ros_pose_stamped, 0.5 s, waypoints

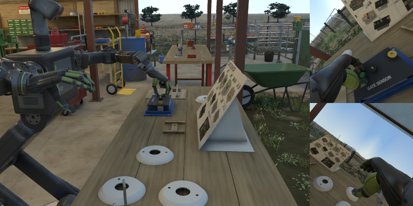R 329 -400 245, 67 19 -71, 69 19 70, 70, tips 15 5 125, 21 89 126, 4 89 125, -12 90 122, -27 91 108. L 481 316 64, 3 -1 -100, -100 0 -3, 24, tips 15 -27 124, 24 -66 126, 6 -67 125, -10 -40 65, -21 -39 60. Base. Camera 640 -1142 460, -13 95 -29, 99 12 -3
right_pose: {position: {x: 0.3294, y: -0.3996, z: 0.2453}, orientation: {x: 0.562, y: 0.736, z: 0.302, w: 0.227}}
right_gripper: {position: 0.0695}
right_thumb: {thumb_x: 0.0151, thumb_y: 0.0046, thumb_z: 0.1246}
right_index: {index_x: 0.0210, index_y: 0.0891, index_z: 0.1257}
right_middle: {middle_x: 0.0040, middle_y: 0.0891, middle_z: 0.1254}
right_ring: {ring_x: -0.0124, ring_y: 0.0901, ring_z: 0.1217}
right_little: {little_x: -0.0274, little_y: 0.0913, little_z: 0.1081}
left_pose: {position: {x: 0.4813, y: 0.3156, z: 0.0636}, orientation: {x: -0.708, y: 0.706, z: -0.014, w: 0.008}}
left_gripper: {position: 0.0242}
left_thumb: {thumb_x: 0.0151, thumb_y: -0.0272, thumb_z: 0.1244}
left_index: {index_x: 0.0238, index_y: -0.0662, index_z: 0.1256}
left_middle: {middle_x: 0.0063, middle_y: -0.0667, middle_z: 0.1247}
left_ring: {ring_x: -0.0097, ring_y: -0.0403, ring_z: 0.0647}
left_little: {little_x: -0.0214, little_y: -0.0392, little_z: 0.0598}
base: {forward: 0.0000, left: 0.0000, turn_left: 0.000}

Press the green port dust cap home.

right_pose: {position: {x: 0.3294, y: -0.3997, z: 0.2453}, orientation: {x: 0.563, y: 0.735, z: 0.303, w: 0.227}}
right_gripper: {position: 0.0692}
right_thumb: {thumb_x: 0.0152, thumb_y: 0.0048, thumb_z: 0.1241}
right_index: {index_x: 0.0210, index_y: 0.0894, index_z: 0.1256}
right_middle: {middle_x: 0.0040, middle_y: 0.0889, middle_z: 0.1254}
right_ring: {ring_x: -0.0125, ring_y: 0.0899, ring_z: 0.1217}
right_little: {little_x: -0.0275, little_y: 0.0918, little_z: 0.1082}
left_pose: {position: {x: 0.4812, y: 0.3159, z: 0.0805}, orientation: {x: -0.708, y: 0.706, z: -0.014, w: 0.009}}
left_thumb: {thumb_x: 0.0150, thumb_y: -0.0273, thumb_z: 0.1244}
left_index: {index_x: 0.0237, index_y: -0.0664, index_z: 0.1249}
left_middle: {middle_x: 0.0063, middle_y: -0.0666, middle_z: 0.1247}
left_ring: {ring_x: -0.0097, ring_y: -0.0403, ring_z: 0.0660}
left_little: {little_x: -0.0212, little_y: -0.0393, little_z: 0.0599}
